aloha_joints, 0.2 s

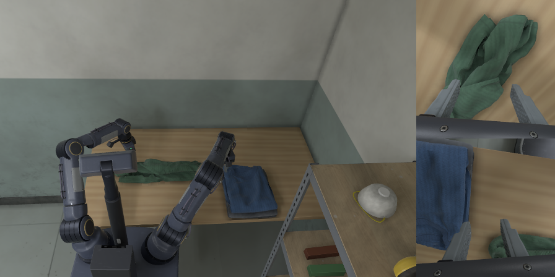R joints 20 12 -2 87 -19 74 -35, 414 -434 262, 0 0 -100, -29 96 0, 40. L joints -5 50 25 69 -36 70 -25, 579 51 184, 6 -10 -99, 87 50 1, 70. Torso joints 518. Base. Camera -730 -224 1603, 71 -8 -70, -3 -100 8
[-0.088, 0.875, 0.430, 1.202, -0.626, 1.219, -0.428, 0.64, 0.352, 0.212, -0.042, 1.510, -0.328, 1.296, -0.618, 0.36, 0.518, 0.000, 0.000, 0.000]

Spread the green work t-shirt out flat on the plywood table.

[-0.025, 0.885, 0.413, 1.196, -0.666, 1.268, -0.565, 0.64, 0.351, 0.212, -0.042, 1.510, -0.329, 1.296, -0.618, 0.36, 0.518, 0.000, 0.000, 0.000]
